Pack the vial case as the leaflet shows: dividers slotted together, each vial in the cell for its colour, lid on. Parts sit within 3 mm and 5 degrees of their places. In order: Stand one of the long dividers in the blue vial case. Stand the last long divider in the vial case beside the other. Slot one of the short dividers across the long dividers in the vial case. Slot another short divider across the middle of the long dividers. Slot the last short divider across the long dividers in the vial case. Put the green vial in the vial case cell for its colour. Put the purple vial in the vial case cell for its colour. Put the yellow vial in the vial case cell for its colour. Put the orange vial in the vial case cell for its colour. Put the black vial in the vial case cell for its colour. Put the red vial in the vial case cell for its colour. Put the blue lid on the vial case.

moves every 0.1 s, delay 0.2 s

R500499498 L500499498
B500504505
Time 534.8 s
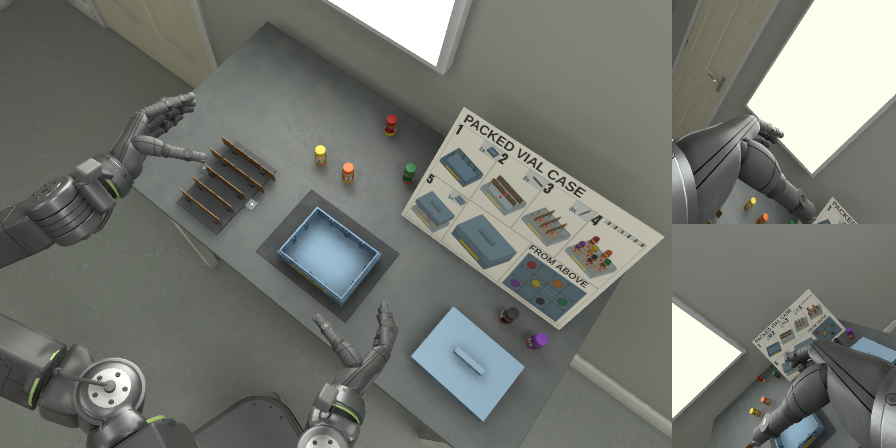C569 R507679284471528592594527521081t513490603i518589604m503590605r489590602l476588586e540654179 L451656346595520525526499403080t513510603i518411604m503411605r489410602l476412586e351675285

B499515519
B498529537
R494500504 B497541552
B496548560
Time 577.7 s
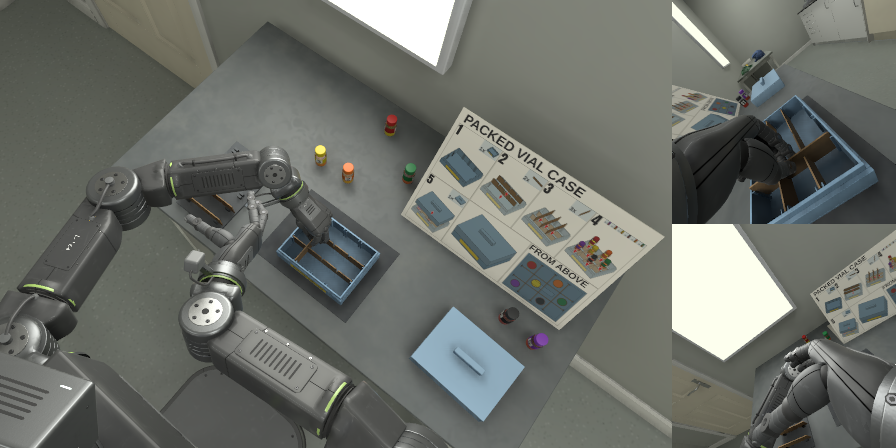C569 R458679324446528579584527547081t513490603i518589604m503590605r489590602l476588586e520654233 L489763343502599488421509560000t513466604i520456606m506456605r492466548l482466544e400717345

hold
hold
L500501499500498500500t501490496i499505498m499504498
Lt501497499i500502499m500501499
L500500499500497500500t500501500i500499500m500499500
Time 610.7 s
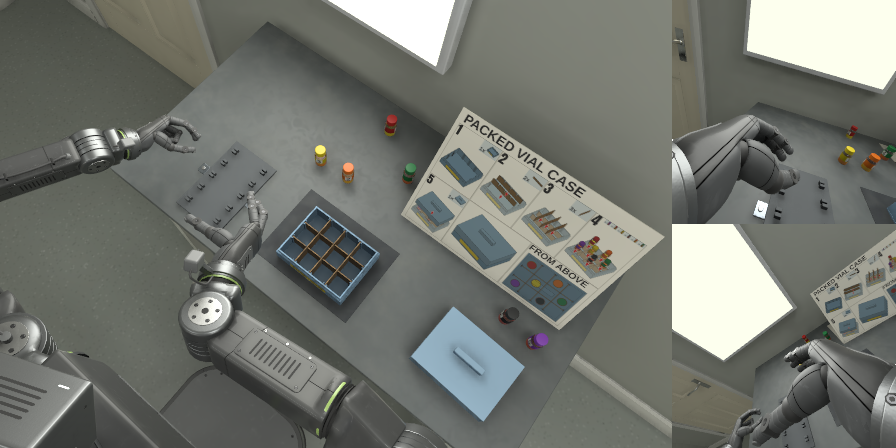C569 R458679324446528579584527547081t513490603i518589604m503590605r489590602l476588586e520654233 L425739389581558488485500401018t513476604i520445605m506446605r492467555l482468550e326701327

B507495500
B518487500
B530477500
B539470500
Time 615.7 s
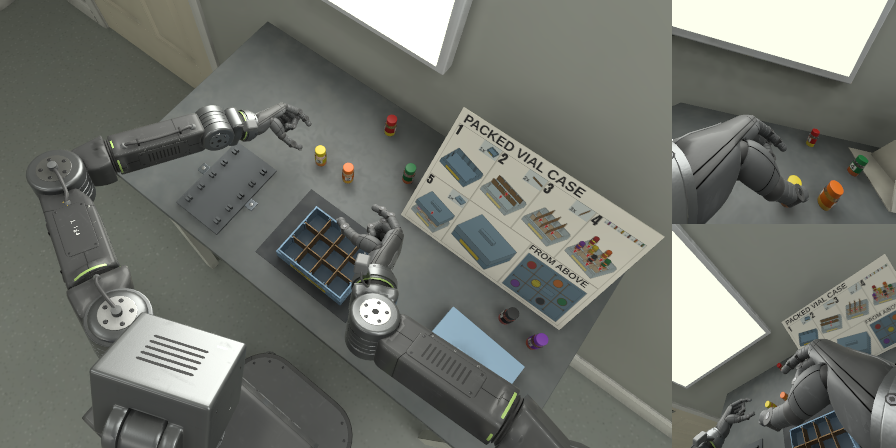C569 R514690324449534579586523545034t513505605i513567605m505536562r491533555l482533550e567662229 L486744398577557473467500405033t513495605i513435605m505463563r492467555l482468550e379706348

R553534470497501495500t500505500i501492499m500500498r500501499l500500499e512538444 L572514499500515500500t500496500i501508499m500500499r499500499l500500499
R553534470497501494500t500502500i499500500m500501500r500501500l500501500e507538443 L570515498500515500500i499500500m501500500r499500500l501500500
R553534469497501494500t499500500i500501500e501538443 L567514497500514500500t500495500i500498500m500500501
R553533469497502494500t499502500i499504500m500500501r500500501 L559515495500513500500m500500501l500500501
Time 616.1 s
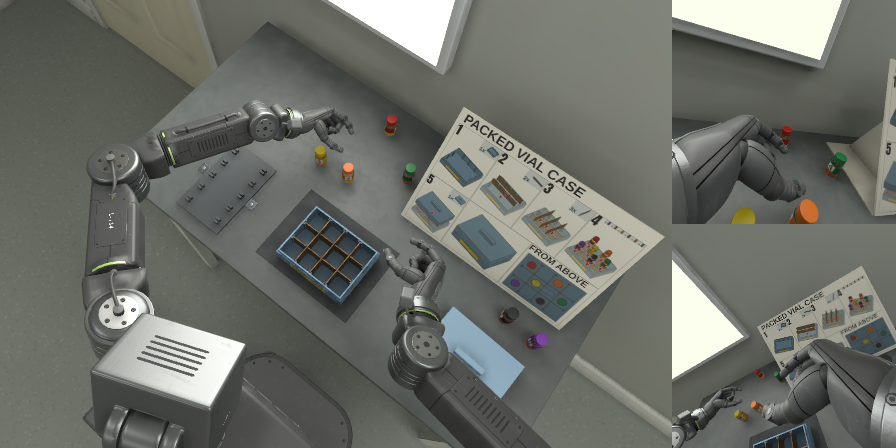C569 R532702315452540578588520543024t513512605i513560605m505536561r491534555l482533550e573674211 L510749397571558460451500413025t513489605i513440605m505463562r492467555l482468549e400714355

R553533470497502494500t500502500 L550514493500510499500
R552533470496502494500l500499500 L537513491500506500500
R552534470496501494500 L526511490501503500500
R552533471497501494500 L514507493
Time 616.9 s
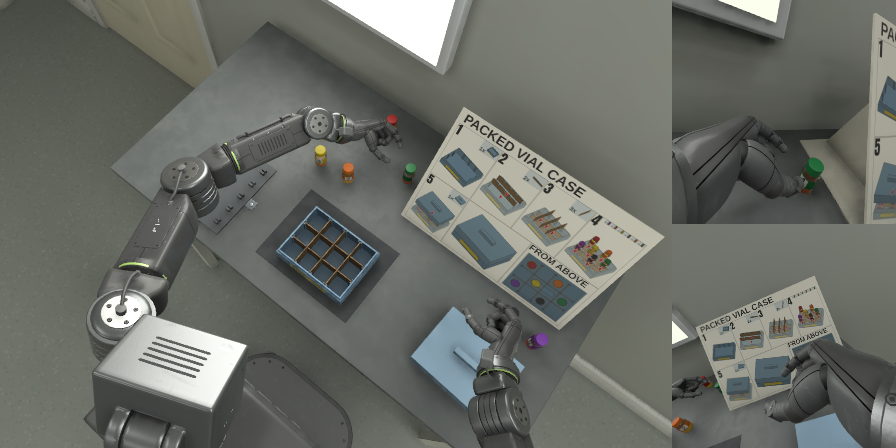C569 R568725295460551576591511540023t513514605i512564605m505536562r491534556l482532550e567697178 L534756393564558449437500422022t513485605i513437605m505463563r491467555l482468550e431724354

R553533470496501494500
R552533470496501494500
R552533471497501494500
R551532472497502494500
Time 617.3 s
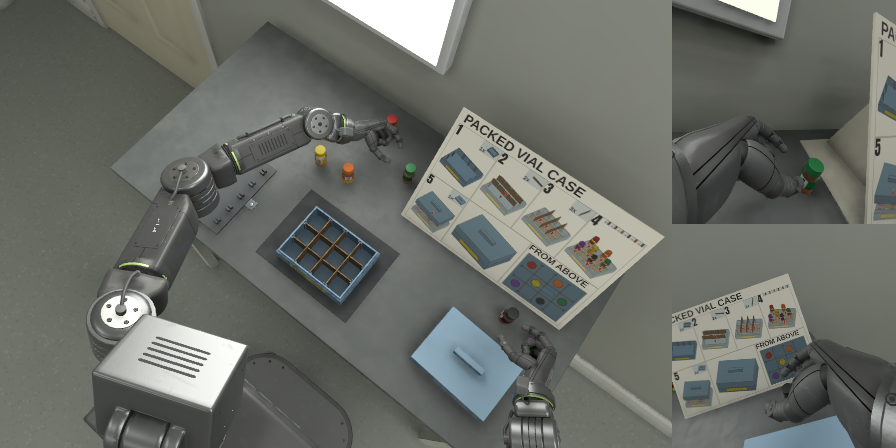C569 R585736285464556575592507539023t513514605i512564605m505536562r491534556l482532550e562702171 L534756393564558449437500422022t513485605i513437605m505463563r491467555l482468550e431724354

R549531474497502494500
R543529479497502494500
R535527485
R523523495498501497500
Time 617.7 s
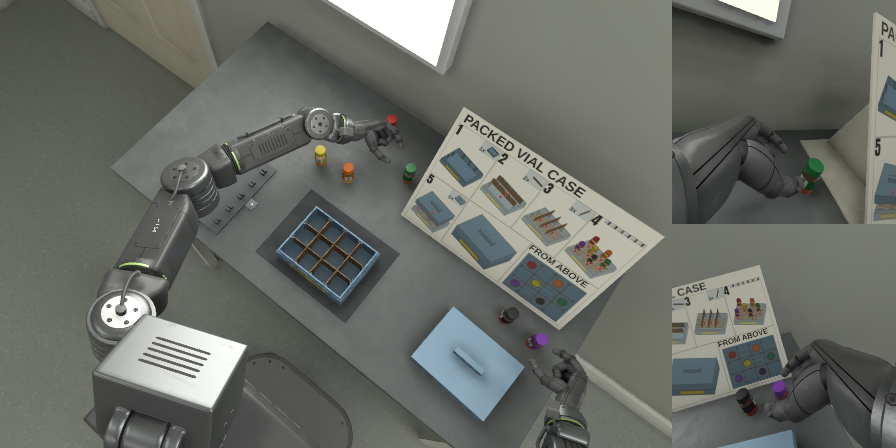C569 R602747276469560573593503537023t513515605i512564605m505536562r491534556l482532550e562703169 L534756393564558449437500422022t513485605i513437605m505463563r491467555l482468550e431724354

R512519503
R505512505
R501506503
hold
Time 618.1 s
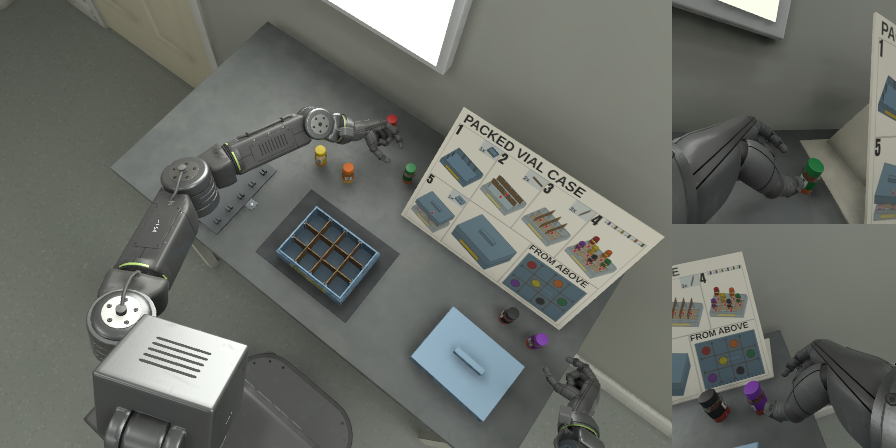C569 R610755274471563573593501536023t513515605i512564605m505536562r491534556l482532550e564702173 L535756393564558449437500422022t513485605i513437605m505463563r491467555l482468550e431724354

hold
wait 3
R498498500 L498499500
R497498500
L497499500
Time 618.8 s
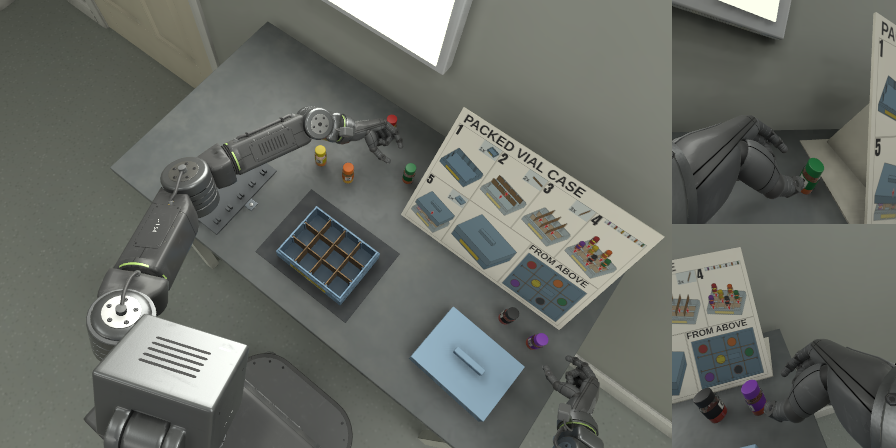C569 R610756275472563572593500536023t513515605i512564605m505536562r491534556l482532550e565702175 L534756393564558449437500422022t513485605i513437605m505463563r491467555l482468550e431724354

hold
hold
hold
L505503494
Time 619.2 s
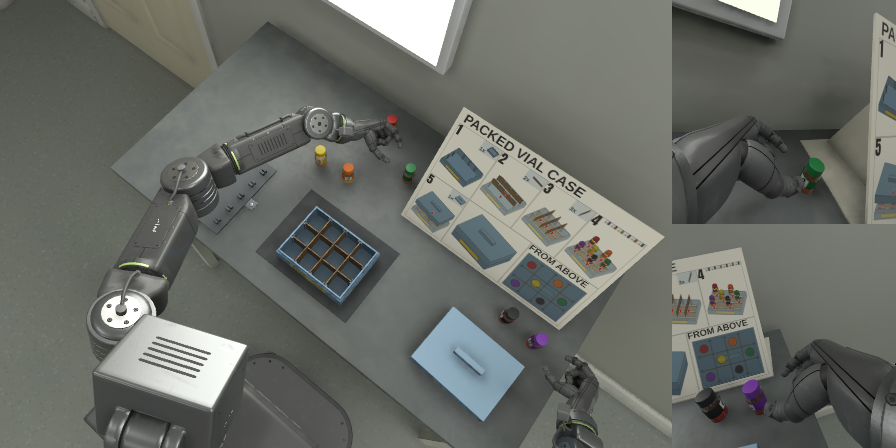C569 R610756275472563572593500536023t513515605i512564605m505536562r491534556l482532550e565702175 L534756393564558449437500422022t513485605i513437605m505463563r491467555l482468550e430724354

L512507489499500499500
L519510484
L521510482
L519508483
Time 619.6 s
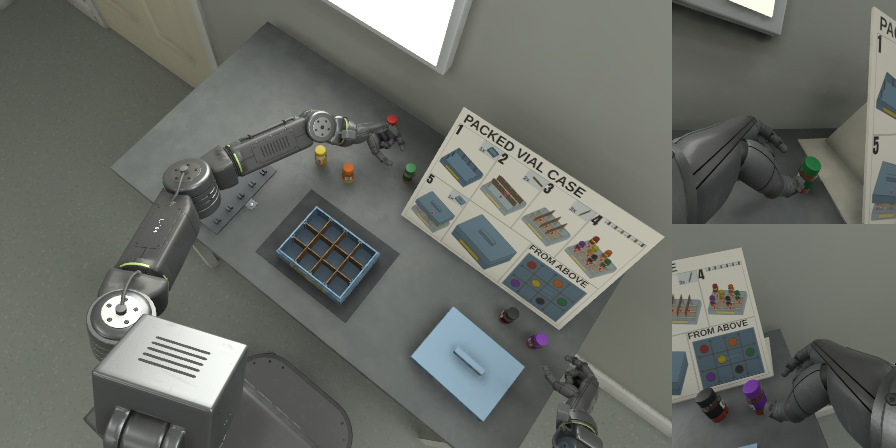C569 R610756275472563572593500536023t513515605i512564605m505536562r491534556l482532550e565702175 L537758391564557449437500422022t513485605i513437605m505463563r491467555l482468550e431725354

L515506486
L509503491
hold
hold
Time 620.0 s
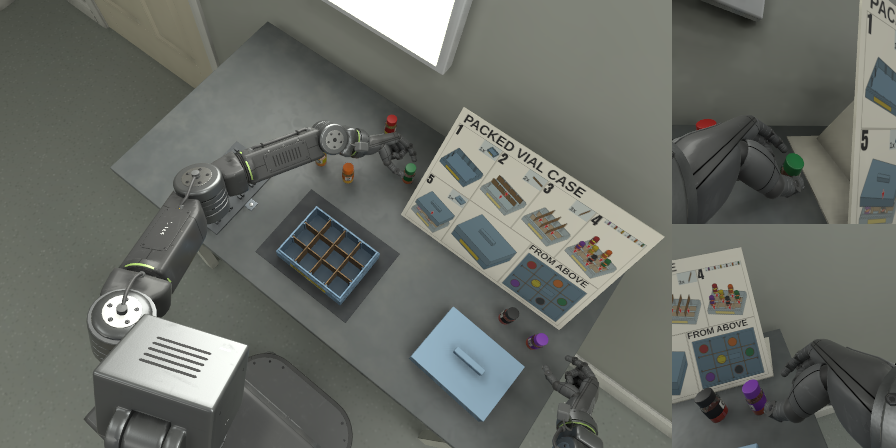C569 R610756275472563572593500536023t513515605i512564605m505536562r491534556l482532550e565702175 L543760386564557448437500422022t513485605i513437605m505463563r491467555l482468550e436726352

hold
L499499498500499500500t500497500i500502500e500495502
L499498498500498500500t500494500i500505500e499495502
L499498498e499496502
Lt500495500i500505500
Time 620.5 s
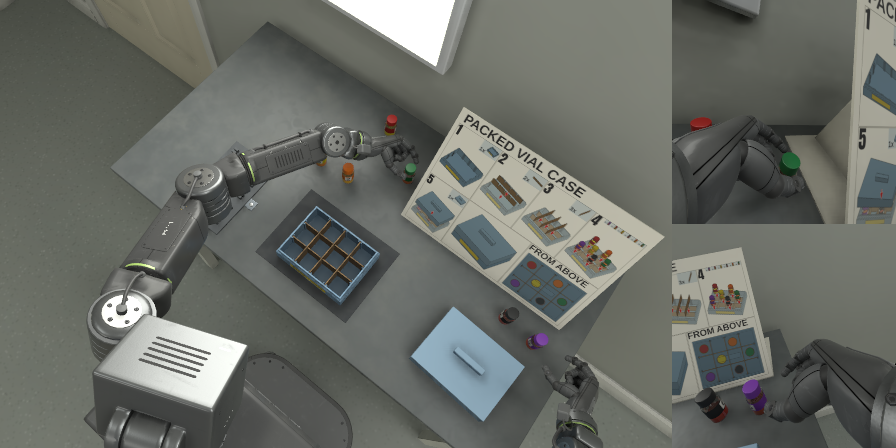C569 R610756275472563572593500536023t513515605i512564605m505536562r491534556l482532550e565702175 L544761385564557449438500422022t513485605i513437605m505463563r491467555l482468550e437726352

Lt500495500i500505500
Lt500495500
Lt500495500
L498498499t500496499i500505499m500500499
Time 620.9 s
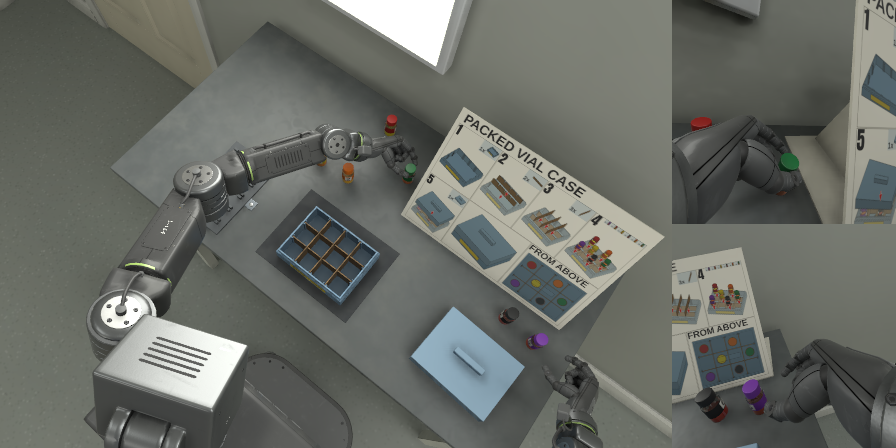C569 R610756275472563572593500536023t513515605i512564605m505536562r491534556l482532550e565702175 L544760385565557450439500421013t513478605i513443605m505463563r491467555l482468550e436725353

L498490499t500492497i501510497m500500497r500499498l501499498
L497481496t501487496i502514496r500500497
L491475486500503500500m500500497
L483474472500508500500t501486496i502513496m500500497r500500498l501500498
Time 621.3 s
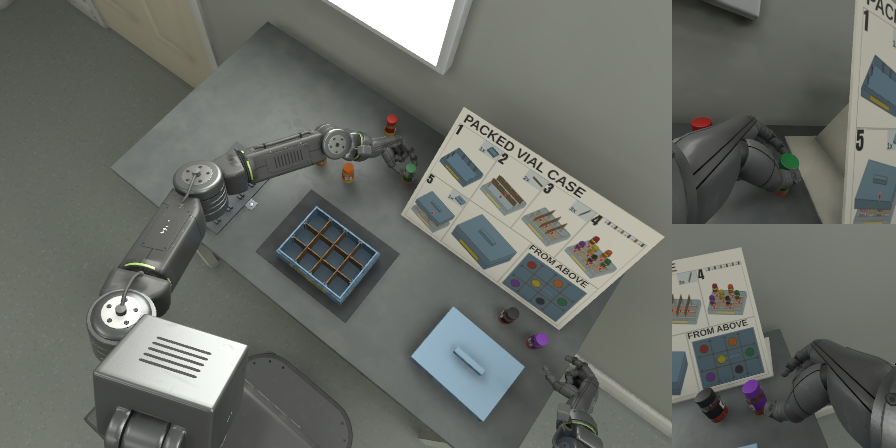C569 R610756275472563572593500536023t513515605i512564605m505536562r491534556l482532550e565702175 L544760385565557450439500421011t513477605i513444605m505463562r491466555l482467550e436725353

L474478458500512500500r500500498
L469482449500515500500m500500497r500500498l500500498e460491506
L466485444500516500500e460492504
L466487441500517500500t501487496m500500497r500500498l500500498e462494501
